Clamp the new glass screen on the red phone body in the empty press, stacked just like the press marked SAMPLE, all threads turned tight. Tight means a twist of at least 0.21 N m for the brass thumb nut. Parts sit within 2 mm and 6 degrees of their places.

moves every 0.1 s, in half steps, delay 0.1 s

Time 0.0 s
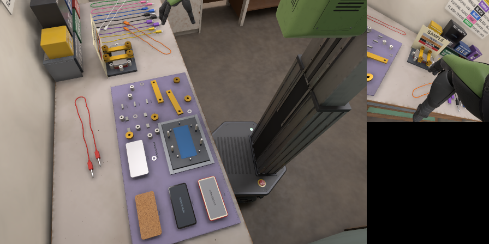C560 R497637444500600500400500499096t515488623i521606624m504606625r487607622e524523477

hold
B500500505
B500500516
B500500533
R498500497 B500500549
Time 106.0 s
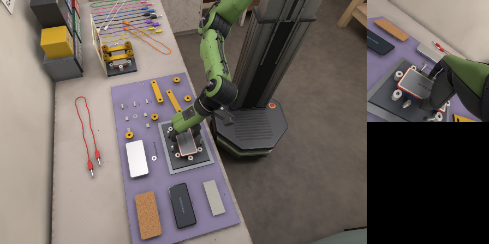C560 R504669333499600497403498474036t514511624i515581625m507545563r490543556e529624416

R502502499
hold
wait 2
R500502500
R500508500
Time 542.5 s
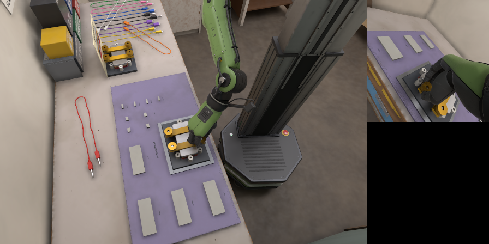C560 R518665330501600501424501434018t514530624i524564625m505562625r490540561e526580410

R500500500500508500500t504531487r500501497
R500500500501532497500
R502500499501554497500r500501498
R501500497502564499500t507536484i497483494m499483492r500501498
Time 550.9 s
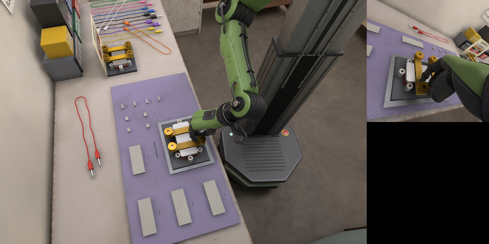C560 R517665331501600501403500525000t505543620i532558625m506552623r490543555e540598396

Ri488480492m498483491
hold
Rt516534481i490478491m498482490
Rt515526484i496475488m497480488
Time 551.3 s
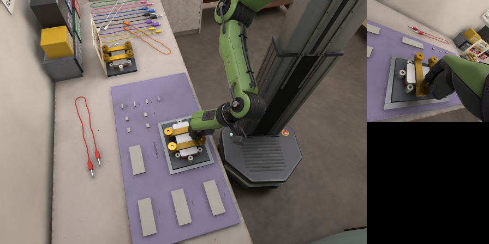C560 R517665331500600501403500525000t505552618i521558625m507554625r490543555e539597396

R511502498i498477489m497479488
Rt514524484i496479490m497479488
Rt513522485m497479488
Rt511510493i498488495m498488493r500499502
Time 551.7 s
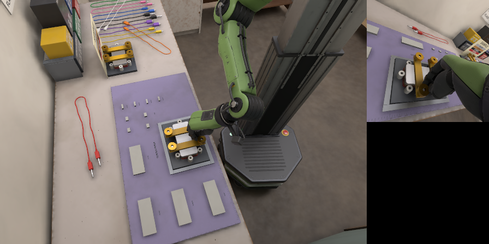C560 R516665331500600501403500526000t506553617i523555625m507556626r490543555e539597396

Rt507485502i500504499m499505499r500499505
Rt507468505i501515500m499517501r500496508
Rt507464506i501517500m500518501r500497507
Rt506462508i501516501m500513501r500499506
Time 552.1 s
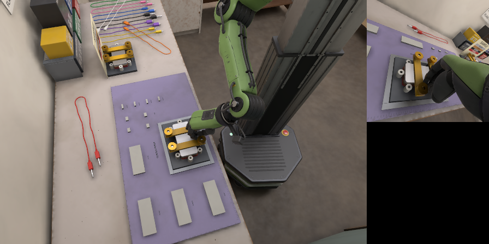C560 R517665332500600501403500526001t509549614i523564624m506567627r490540562e539597396

Rt507461509i500507501m500504500
Rt509457510i500500501
Rt511454509i500498500m500499499
R511502485t513451509
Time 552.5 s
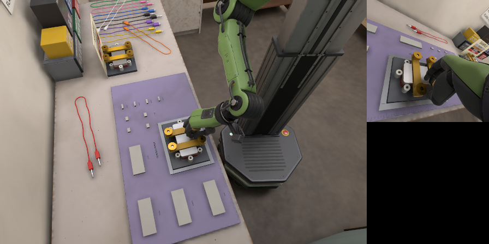C560 R516665333500600502403500526014t511545615i523574626m506574627r490540566e539597397

Rt512449508m500499499
Rt510447507
Rt516443505
R510506479498494497500t509442505m500499499
R512504475495474496500
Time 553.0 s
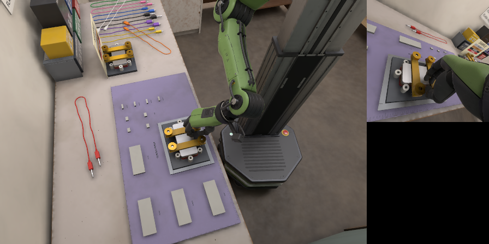C560 R516664333500600502403500526013t512545617i524573625m506573626r490540566e539597397

R513500469495456496500
R514498474497446495500t509442504
R516498477498444497500t509443503
R519498482496444498500t510444502
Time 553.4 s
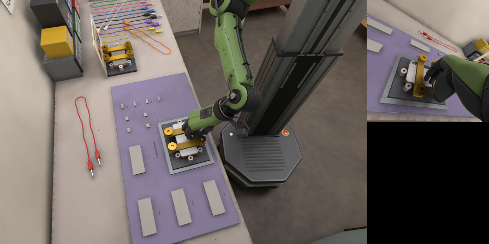C560 R516664332501600501400501501014t508543619i524573625m506572625r490540566e536594401

R521500488496446498500t511445502
R522502493497446499500t512447502
R521504495497446499500t512449502
R519506496497446499500t513456501
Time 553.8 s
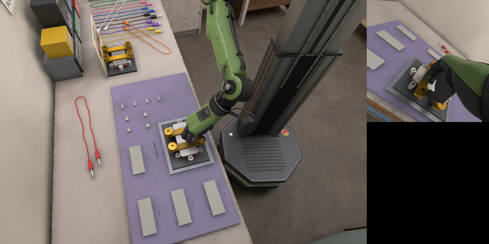C560 R516664330501600502407502463023t503534622i524573625m506572625r490540566e530586407

R504502499497452502500t504513500
R493504505498470501500t500527501
Rt499526501
hold
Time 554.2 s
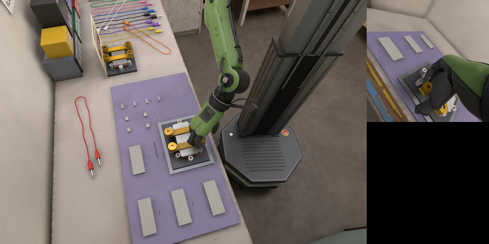C560 R519665330500600501424501435050t516507625i524573625m506572625r490540566e526580410

R503498498500500500500t499506500
Rm500501501
R503500498
R499502498
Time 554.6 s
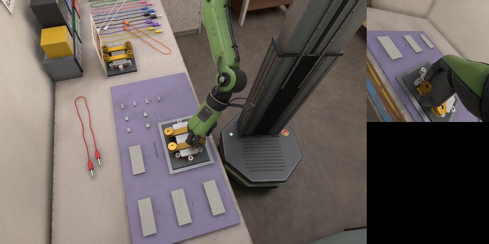C560 R518665330501600501424501435037t515521625i524573625m506572625r490540566e525580410

hold
R502500499500498500500
R503500501
R503500501500500500500
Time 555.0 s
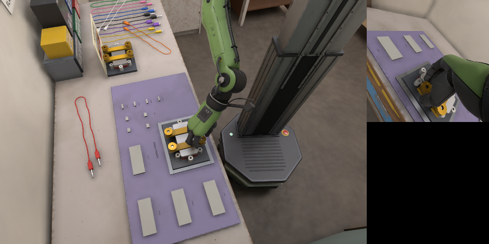C560 R518665330501600501424501434036t515521625i524573625m506572625r490540566e526580410

hold
hold
Rt500505500i500496500m500496500
R502500499i500495500m500495500
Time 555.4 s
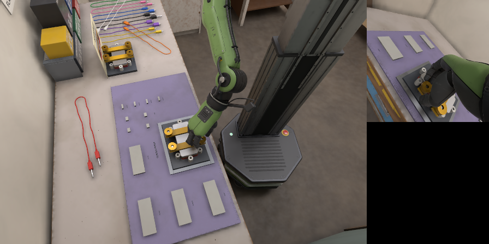C560 R518665330501600501425501434036t515521625i524573625m506572625r490540566e526580410

Rt500505500m500495500
Rt500505500i500495500m500495500
Rt500505500i500495500m500495500
Rt500505500i500495500m500495500
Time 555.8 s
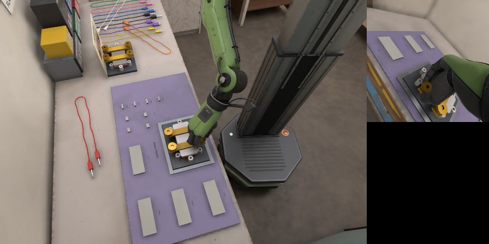C560 R518665330501600501425501434025t515527625i524567625m506567625r490540566e526580410

R500500500t500507498i500497499m500496499
Rt502524491i498490496m500489495r500500498
Rt505538482i497482493m499482491r500500497
Rt506542478i497480492m499480489
Ri497479492m499479490r500500497
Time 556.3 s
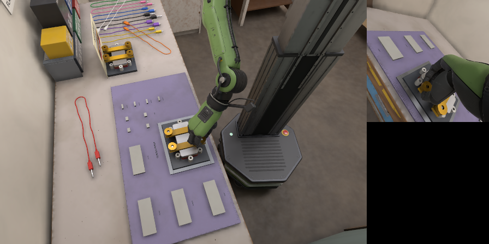C560 R518665330501600501425501434018t514531624i523564625m506564625r490540564e526580410

Rr500500497
hold
Ri497479492r500500497
hold
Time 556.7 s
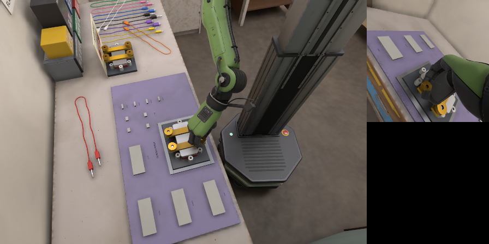C560 R518665330501600501425501434018t514531624i524564625m509564625r490540561e526580410

Rr500501497
R503500498500510500500
R502500496501534497500
R502498496501554497500t509540479m496479489r500501499
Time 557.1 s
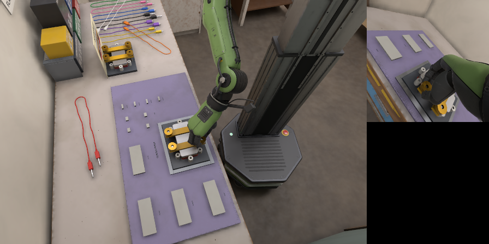C560 R518665330501600501421501438017t513531624i524564625m510564625r490541558e526581410

R501498497501564497500
R501500497502566499500t514541479i496481493m495478489r500501499
R502500499502568499500t516542478m493477489r500501499
R502500499502568499500t520542478i496484493m493477488
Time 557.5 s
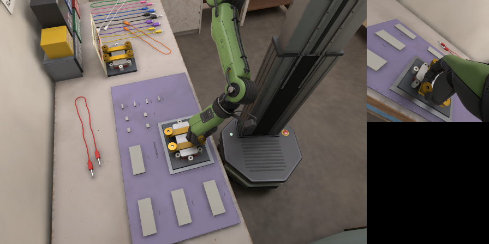C560 R518665329503600500402503478016t505531623i524561624m512564625r490542557e532589405

R502500499501566502500
R502500499501556502500t523542477i496484493m493476487
R502500496501532502500
hold
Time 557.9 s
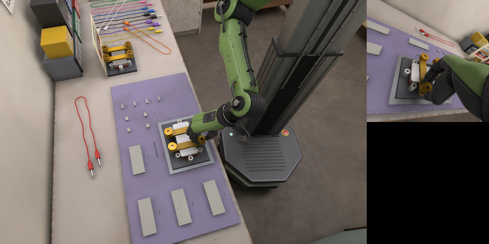C560 R518665329502600500402502520016t506531623i524561624m509564625r490543556e539597397

Rt523542477i497482493m496477488
R502500499500502500500
hold
R501500497t521543476i496481492m495476487
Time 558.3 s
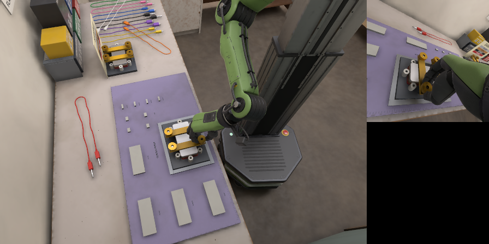C560 R518665329502600500402502521017t509531624i524562625m510564625r490543556e540598396

hold
R499500498500500500500
Rm496478488
Rt516543476
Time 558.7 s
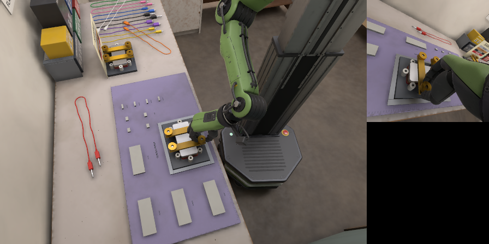C560 R518665330502600500402502521018t514530624i523563625m509562624r490543556e540598396

hold
Rt511528489i498487496m497486494
Rt502505499i500498499m499498499
Rt500499500i500501500m500501500
Rt500498500i500502500m501502500
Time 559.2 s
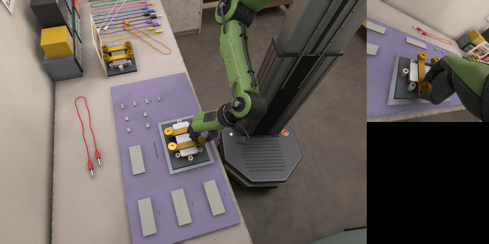C560 R518665330502600500402502521019t514529624i523564625m508563625r490543556e539597396

Rt501497499i500504500m501503499
Rt502494500i500507500m500506500r500499502
Rt502492500i500510500m499509500r500499505
Rt501495500i500507500m498506500r500498506
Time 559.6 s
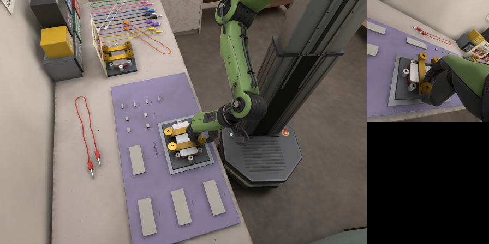C560 R518665329502600500402501521027t514525624i523568625m509567624r490542556e539598396

Rt500498500i500505500m498502500r500498506
Rt500501500r500499505
hold
Rr500500502
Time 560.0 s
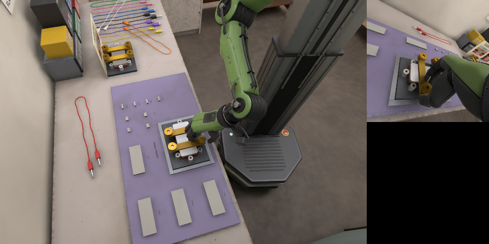C560 R518665329502600500402501522039t515520624i523575625m507573625r490540564e539598396

Ri500499500
hold
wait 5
R502498499499480498500
R502496499499460498500
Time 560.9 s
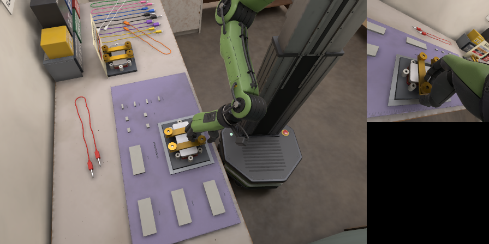C560 R518665329502600500402501522037t515521624i523575625m507572625r490540566e539598396

R501494502499448498500
R501494502500448500500i500498500
R501496502500448500500
R502500499500448500500
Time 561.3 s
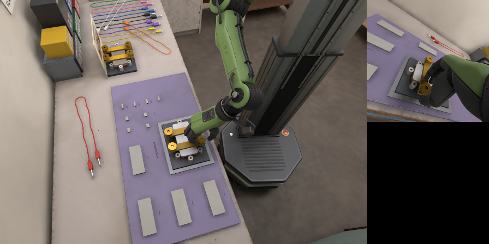C560 R518664329502600501401502489037t515521624i523574625m507572625r490540566e535592403

R502504499498448501500
R502504499498448501500
R501504502498448501500
R501506502498452501500
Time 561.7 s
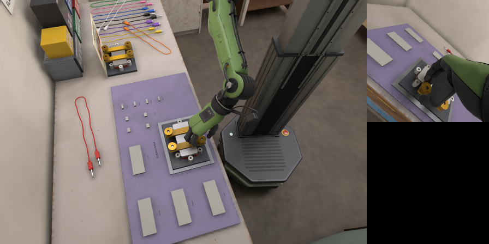C560 R518664329501600501412502453036t515521624i523573625m507572625r490540566e529585408

R501504502498470501500
R501502502500488500500
hold
hold
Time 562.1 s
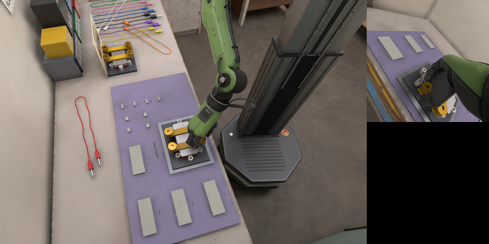C560 R518665329501600501425501434036t515521624i523573625m507572625r490540566e526581410

hold
hold
hold
hold
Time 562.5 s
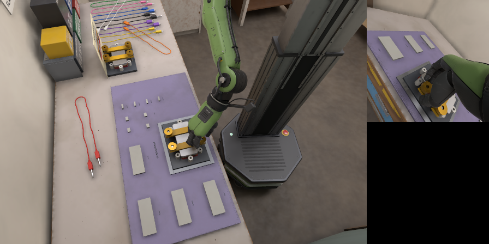C560 R518665330501600501425501434036t515521624i523573625m507572625r490540566e526581410

hold
Rt500504500i500497500m500497500
Ri500496500m500496500
Rt500504500m500496500
Rt500504500i500496500m500496500
Rt500504500i500496500m500496500
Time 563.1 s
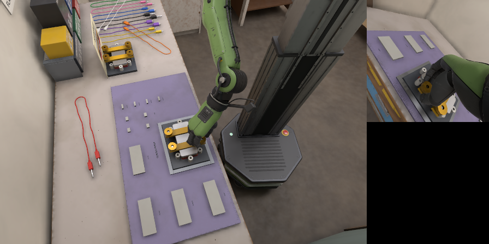C560 R518665330501600501425501434028t515525624i523569625m507568625r490540566e526581410

Rt500504500m500496500
Rt500504500i500496500m500496500
Rt500501500i500501500m499500500
Rt501516495i499493498m499493497r500500499
R500500500t503532487i498485495m499486494r500500497
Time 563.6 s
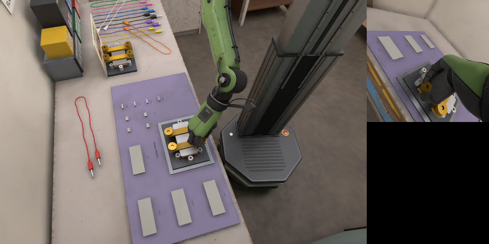C560 R518665330500600501425501434023t515528625i523566625m506565625r490540566e526581410

Rt505541479i497479492m499480490
Rt506539480r500500497
Rt507540480i497479492m500481491r500500497
hold
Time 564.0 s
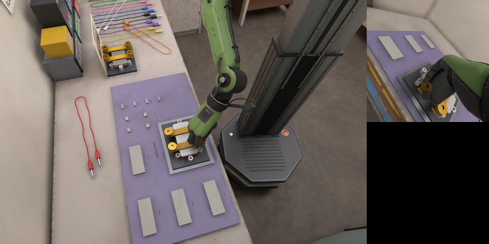C560 R518665330501600501425501434017t514531624i522565625m505563624r490540562e526581410

Rt507540479r500500497
Rr500501497
R502498499500508500500
R501498497501532497500
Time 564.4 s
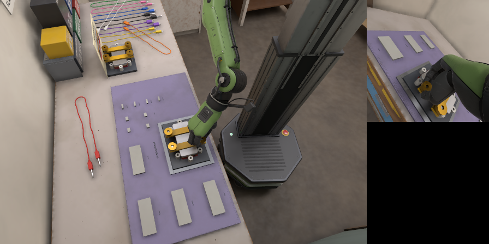C560 R518665330501600501425501434018t514531624i522564625m508563624r490541558e526581410

R501498497501556497500t507540479i498479492r500501498
R501498497501566497500
R501498497502568499500t512540479m497479490r500501499
R499498498502568499500t515540479i497482493r500501499
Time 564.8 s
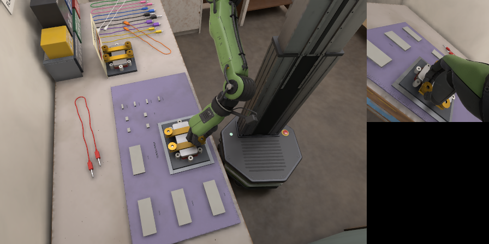C560 R518665329503600500406503467016t507532623i523562624m508564625r490542556e531587407

R500498500503568501500t519541479m497478489
R501498502501568502500t523541479i498485494
R501500502501560502500
R502500503501536502500t525542478m494476488
